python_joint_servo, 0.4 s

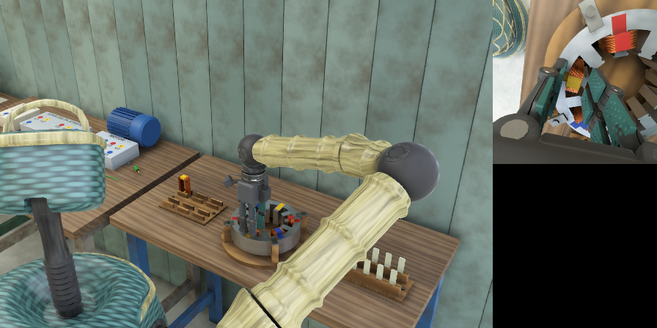R joints 130 40 51 110 -62 -72 -14, 681 -176 100, -5 1 -100, 93 -37 -5, 31. Torso joints 500. Camera -533 -434 1007, 85 19 -50, 21 -98 -1
arm.servo_j([2.262, 0.704, 0.883, 1.925, -1.084, -1.256, -0.242])
arm.gripper.move(0.031)
torso.move(0.500)

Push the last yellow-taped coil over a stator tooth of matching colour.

arm.servo_j([2.268, 0.641, 0.922, 1.846, -1.035, -1.293, -0.256])
torso.move(0.499)
